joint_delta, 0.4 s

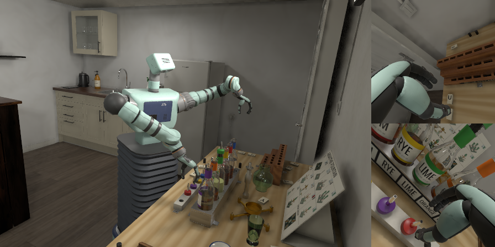R joints 101 47 -109 105 -139 43 -116, 516 -55 926, 0 0 -100, 87 50 0, 46, tips 13 10 105, 18 69 106, 4 69 106. L joints -31 100 61 124 132 -143 149, 328 478 1161, 0 0 -100, -37 -93 0, 44, tips 13 -11 105, 18 -68 105, 3 -68 106. Torso joints 267. Base. Camera 1314 -672 1448, -79 57 -25, 57 82 6

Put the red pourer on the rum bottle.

R488496500495486499507501t500499500i500500500 L500501499500499501500501t500500500i500500500m500500500 B500500500
